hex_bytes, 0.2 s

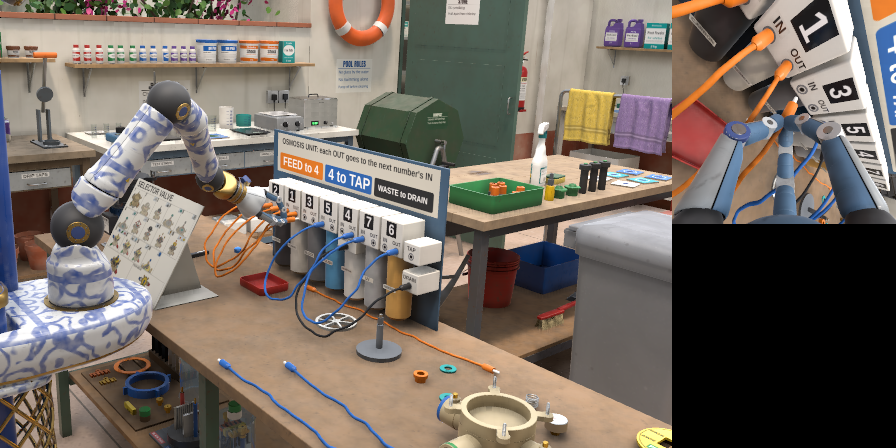R -136 529 1993, 72 53 45, 69 -42 -59, 2, tips 0 -8 146, 6 4 145, -8 7 148. Base. Camera 741, 1 26 97, 100 -4 0

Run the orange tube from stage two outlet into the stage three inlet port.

800800800800800800FFF800800800800800800800800800800800800
